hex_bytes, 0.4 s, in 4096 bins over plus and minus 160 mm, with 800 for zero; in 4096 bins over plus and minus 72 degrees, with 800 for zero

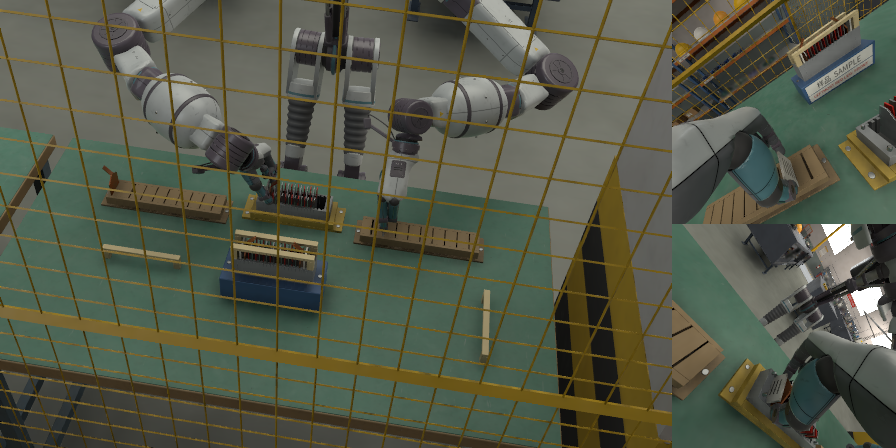R -83 1341 1430, 39 92 -4, 13 -1 99, 29, tips 22 24 153, 22 91 155, 9 55 80. L 201 1350 1357, 0 100 0, 15 0 99, 28, tips 21 -24 153, 22 -91 154, 9 -54 85. Base. Camera 1420, 4 71 70, 100 -6 0

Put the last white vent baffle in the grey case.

81980284D800800800E23800800800800800800800800800800800800800800800E2B8008008008008008008007F37CF800800800
